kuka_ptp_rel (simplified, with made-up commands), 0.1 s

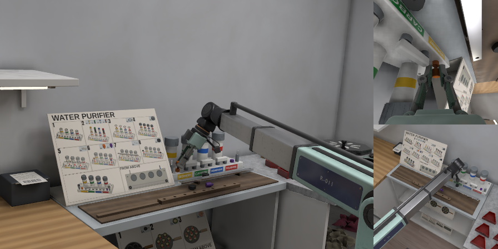R joints 13 96 185 185 29 -86 -72, 913 -83 64, 26 44 -86, -87 50 0, 17. Torso joints 546. Base. Camera -327 943 495, 75 -64 -17, -64 -77 6

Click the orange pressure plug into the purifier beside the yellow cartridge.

PTP_REL {A1 -0.06, A2 0.24, A3 0.0, A4 0.0, A5 -0.01, A6 -0.16, A7 0.15}
GRIP(0.0)
